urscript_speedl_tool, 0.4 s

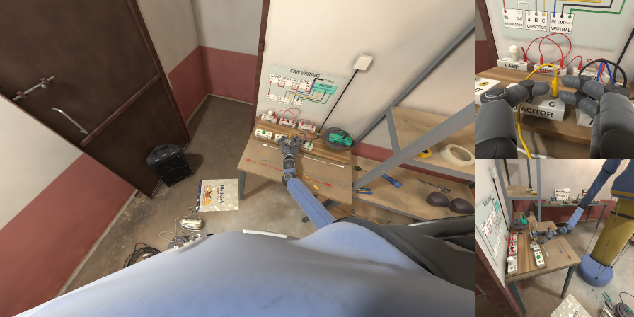R 372 887 743, 21 10 97, 98 -4 -20, 17, tips 0 -20 159, 15 20 160, -15 19 160. Base. Camera 1735, 0 84 54, 100 0 0

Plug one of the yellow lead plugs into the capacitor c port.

speedl(in_tool([0.033, 0.003, 0.014, 0.00, 0.00, 0.00]), a=5)
rq_move(226)
set_thumb([0.000, 0.000, 0.000])
set_index([0.000, -0.003, 0.000])
set_middle([0.000, 0.000, 0.000])
set_base([0.000, 0.000, 0.000])
